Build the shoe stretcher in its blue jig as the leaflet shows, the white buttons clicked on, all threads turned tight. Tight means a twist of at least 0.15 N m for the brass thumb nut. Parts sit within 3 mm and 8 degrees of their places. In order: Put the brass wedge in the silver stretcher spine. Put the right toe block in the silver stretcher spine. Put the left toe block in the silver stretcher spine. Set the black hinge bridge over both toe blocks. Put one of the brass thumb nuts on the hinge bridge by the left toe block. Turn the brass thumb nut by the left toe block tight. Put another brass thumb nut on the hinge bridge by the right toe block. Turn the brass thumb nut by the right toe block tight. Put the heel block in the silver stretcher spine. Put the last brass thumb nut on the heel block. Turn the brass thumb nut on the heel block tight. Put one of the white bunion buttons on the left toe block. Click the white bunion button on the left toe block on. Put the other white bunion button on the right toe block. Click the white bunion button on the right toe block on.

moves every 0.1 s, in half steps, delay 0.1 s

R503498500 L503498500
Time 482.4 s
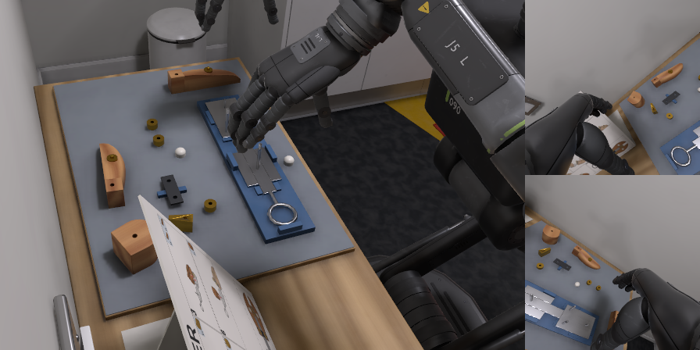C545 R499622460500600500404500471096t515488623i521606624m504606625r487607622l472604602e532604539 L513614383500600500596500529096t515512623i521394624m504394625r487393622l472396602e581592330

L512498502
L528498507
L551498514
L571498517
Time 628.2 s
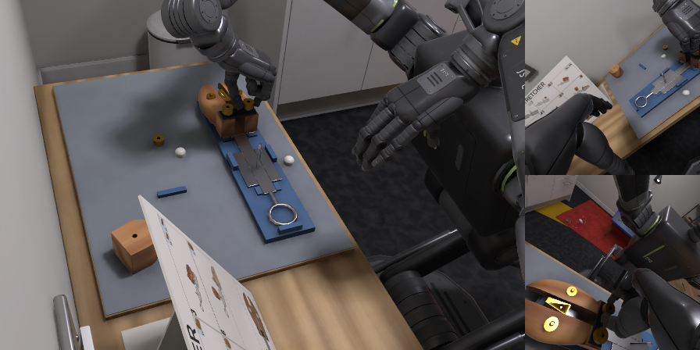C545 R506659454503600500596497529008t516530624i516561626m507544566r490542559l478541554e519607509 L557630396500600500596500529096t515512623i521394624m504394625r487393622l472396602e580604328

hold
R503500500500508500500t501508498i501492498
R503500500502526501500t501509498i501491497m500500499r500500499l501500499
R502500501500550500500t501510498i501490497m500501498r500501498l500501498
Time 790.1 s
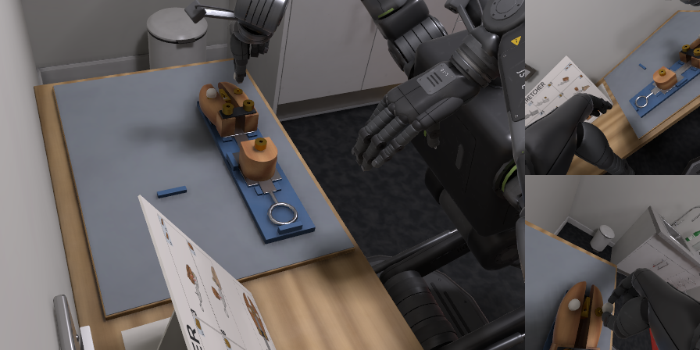C545 R501656471500600500490500600007t516532623i516562624m507545564r490543557l478541552e534590515 L556630396500600500596500529096t515512623i521394624m504394625r487393622l472396602e580604328

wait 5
R503498500
hold
hold
R503500500
R503502500t499504499
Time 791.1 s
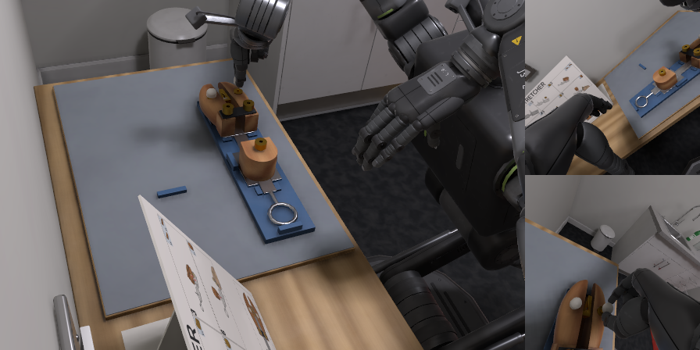C545 R501658471500600500490500600007t516532623i516562624m507545564r490543557l478541552e533591515 L557630396500600500596500529096t515512623i521394624m504394625r487393622l472396602e580603328

R504506498
R501510498t500504499
R501512498
R502510501498500499500
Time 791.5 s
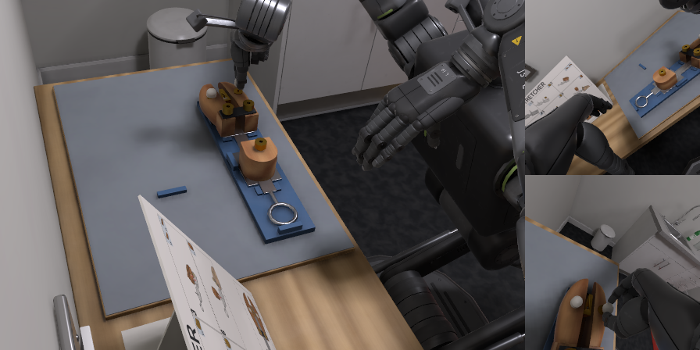C545 R501659471500600500490500600006t515532623i516562624m507545564r490543557l478541552e533591514 L557630396500600500596500529096t515512623i521394624m504394625r487393622l472396602e580603328

hold
hold
hold
hold
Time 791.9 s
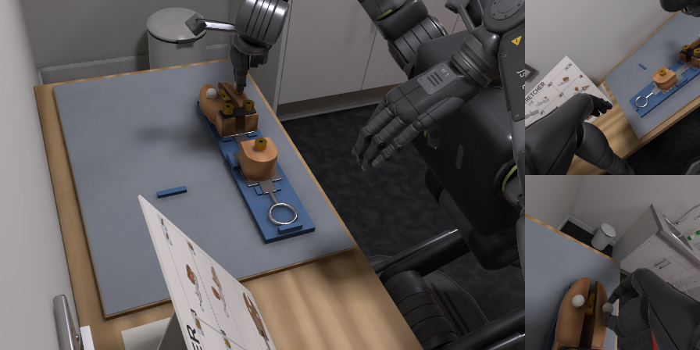C545 R501661471501600500490500599006t515532623i516562624m507545564r490543557l478541552e532592515 L557630396500600500596500529096t515512623i521394624m504394625r487393622l472396602e580603328

R500500500502500501500
hold
R500504500i500496499
R502508501
R502510501500498500500
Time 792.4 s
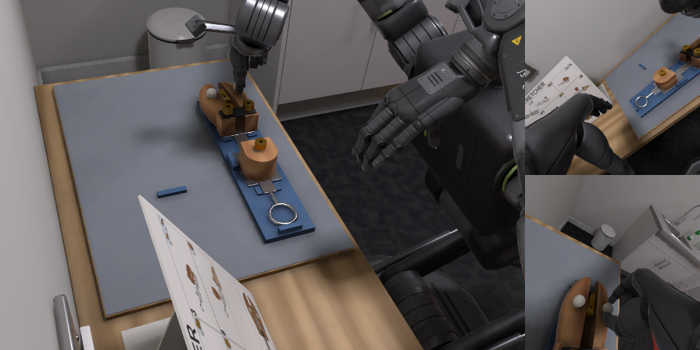C545 R501662471500600500490500600006t515532623i516562624m507544564r490543557l478541552e532592514 L557630396500600500596500529096t515512623i521394624m504394625r487393622l472396602e580603328

hold
hold
hold
R503498500t500502500i500498500
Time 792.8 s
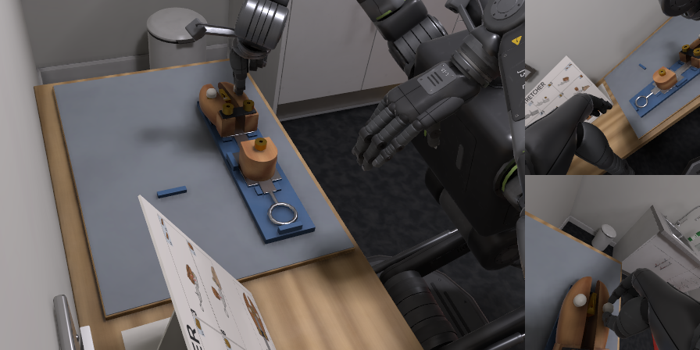C545 R501663471500600500489500599006t515532623i515562624m507544564r490543557l478541552e531593514 L557630396500600500596500529096t515512623i521394624m504394625r487393622l472396602e580603328

Rt500501500i500499500
Rt500499500i500501500
hold
R503492500
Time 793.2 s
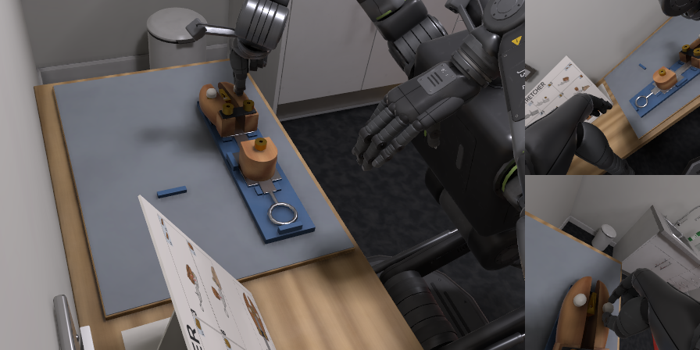C545 R501663471500600500489500599008t515532624i515564625m507544564r490543557l478541552e531593514 L557630396500600500596500529096t515512623i521394624m504394625r487393622l472396602e580603328

R503486500
R502478501
R502478501t500499500m500500501
R502482501t500497500m500498503r500498504l500499502
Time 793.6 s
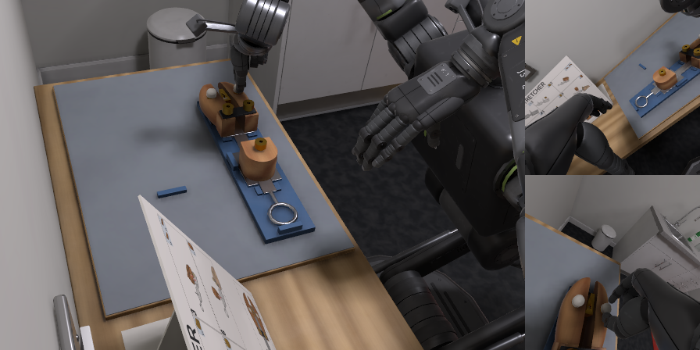C545 R501660471500600500489500599008t515531623i515564625m507544564r490543557l478541552e532592515 L557630396500600500596500529096t515512623i521394624m504394625r487393622l472396602e580603328

Ri500501501m500498505r500499504l501497503
Rt501498501i500502501m500500507r500499504l501499505
Rr500500504
Rt500499501m500501504l500500503
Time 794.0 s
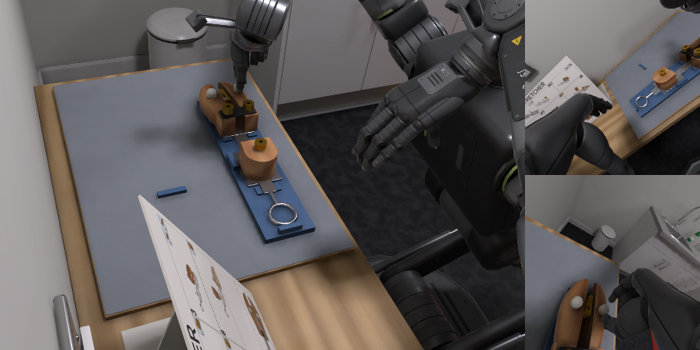C545 R501659471500600500489500599011t515528624i515566626m507543571r490541562l479539556e533591515 L557630396500600500596500529096t515512623i521394624m504394625r487393622l472396602e580603328

Rt500504500i500495500m500500503r500499504l500500503
R502500501t500505500
Rt500505500i500494500
Rt500504500i501494500
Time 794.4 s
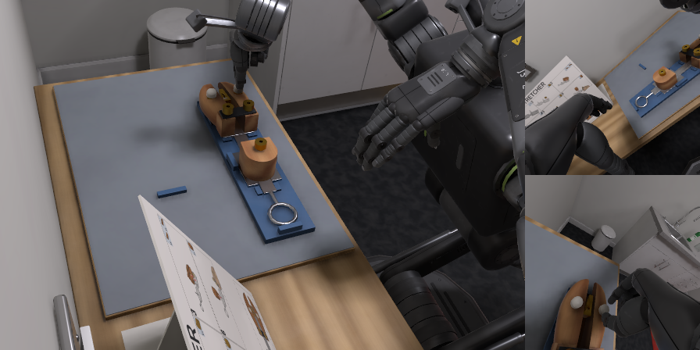C545 R501659471500600500489500599006t515532624i515562626m507543574r490540566l479539560e533591515 L557630396500600500596500529096t515512623i521394624m504394625r487393622l472396602e580603328

Rt500504500
Rt500503499i501496499
R503502500t501512496i502488495m500500498r500500498l500500498
R502506501t500501499i500498499m499500500r500500499l500500499
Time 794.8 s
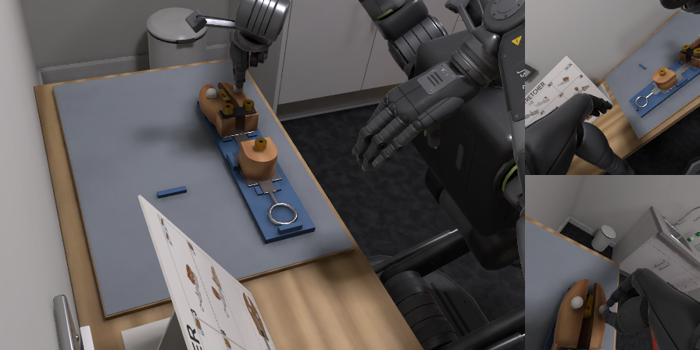C545 R501659471500600500489500599000t515537624i517555625m507543574r490540566l479539560e533592515 L557630396500600500596500529096t515512623i521394624m504394625r487393622l472396602e580603328

R502510501t500506498i500494498m500500499r500500498l500500499
R502510501t500500501i500500501m500500497r500500497l501500497e501498498
R503512500t500503499i500497499
R504516498m500500497r500501498
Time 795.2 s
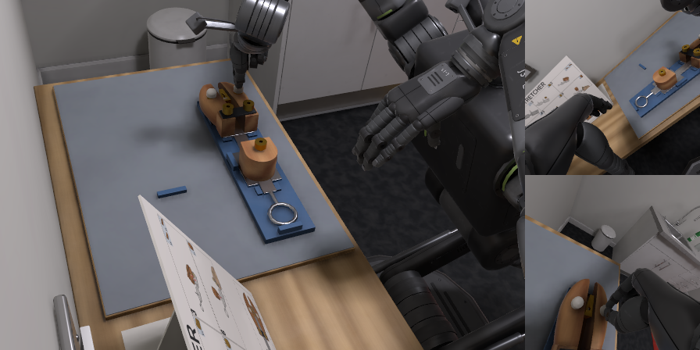C545 R501661472500600500489500599000t515539623i517552624m506543571r490540563l479539557e532592515 L557630396500600500596500529096t515512623i521394624m504394625r487393622l472396602e580603328

R503514497498498499500m500500498r500501498l500501499
R500498500500500500500
R501498498498500499500m500500499
hold
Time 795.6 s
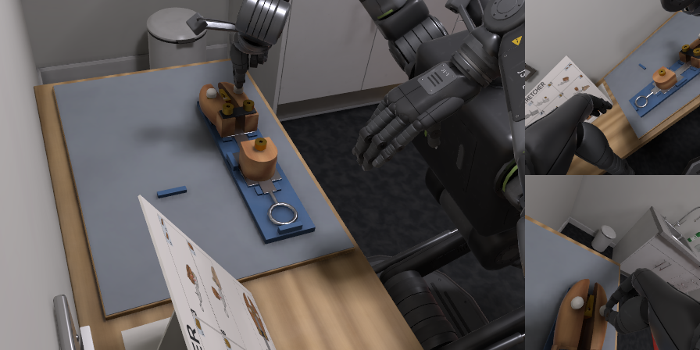C545 R501661472500600501489499599000t515539623i517551624m506543569r491541561l479540555e533591515 L557630396500600500596500529096t515512623i521394624m504394625r487393622l472396602e580604328

hold
hold
hold
R504486498t500502500
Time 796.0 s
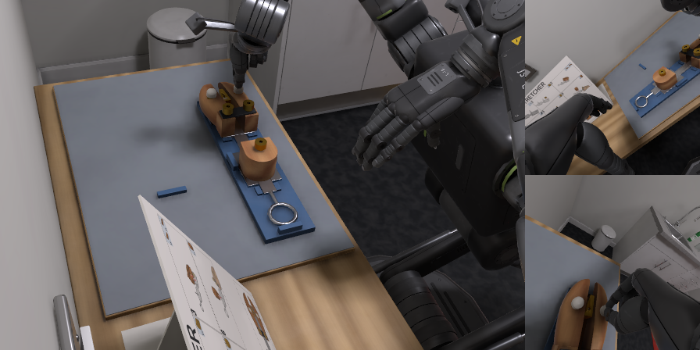C545 R501661472500600500489500599000t515540623i517552624m506543569r491541561l479540555e533591515 L557630396500600500596500529096t515512623i521394624m504394625r487393622l472396602e580604328

R506472499t500495501i499506501m500500501r499500501l500500501
R508450499t500481502i498521502m500500502r500500502l500500502
R513436503t500472502i498529502m500500505r500498503
R522422508t500476500i499525500m500499503r500499503l500500502
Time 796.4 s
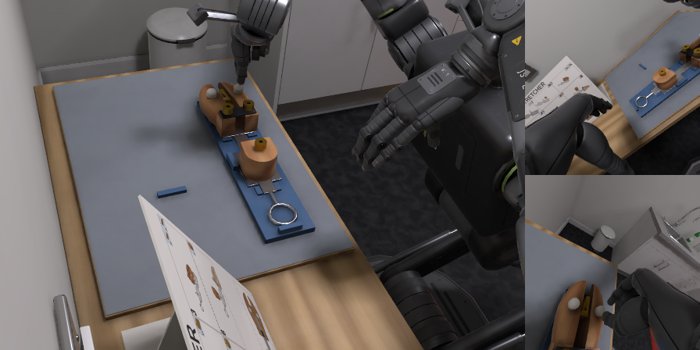C545 R502655471500600500489500599012t515528625i515565626m507543570r490541563l479540557e534590515 L557630396500600500596500529096t515512623i521394624m504394625r487393622l472396602e580604328

R530418511m500500502
R534424512m500500501e543470514
R534436512r500501501l500499501e549464507
R530450511e548466501
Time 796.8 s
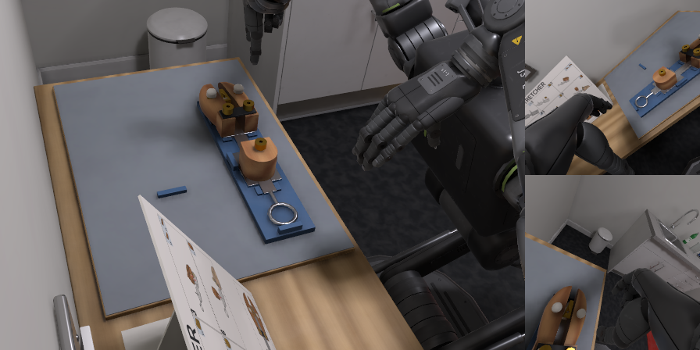C545 R507641474500600500489500599040t515509624i515584625m507543574r490540565l478540558e541586518 L557630396500600500596500529096t515512623i521394624m504394625r487393622l472396602e580604328

R522464508e538474501
R515480504l501500501
hold
hold
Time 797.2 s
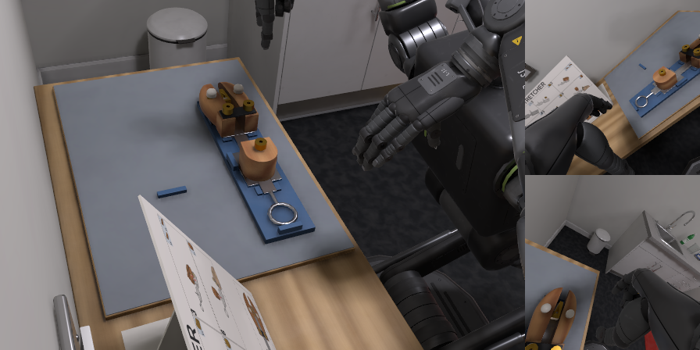C545 R510635475500600500489500599040t515509624i515584625m507543574r490540566l479539559e548580518 L557630396500600500596500529096t515512623i521394624m504394625r487393622l472396602e580604328

hold
hold
hold
hold
